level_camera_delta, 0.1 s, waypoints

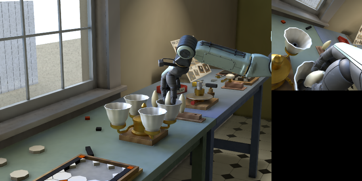R 136 424 1617, -1 100 1, -26 -1 97, 21, tips 11 36 147, 31 76 150, 8 76 149, -13 52 67. Base. Camera 1377, 0 23 97, 100 0 0

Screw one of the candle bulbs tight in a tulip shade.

R498500500499528499483t517525492i498489496m499486494r500499501 B500500500
